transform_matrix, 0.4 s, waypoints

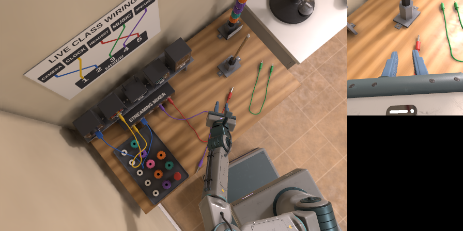R 551 53 95, 62 -50 -61, -63 -78 0, 29. Camera 456 333 1206, 13 -7 -99, -45 -89 0
matrix: 0.476 -0.627 0.616 0.551 -0.381 -0.779 -0.499 0.053 0.793 0.003 -0.609 0.095; gripper: 0.029

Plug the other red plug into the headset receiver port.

matrix: 0.389 -0.755 0.529 0.539 -0.442 -0.656 -0.612 0.024 0.808 0.004 -0.589 0.064
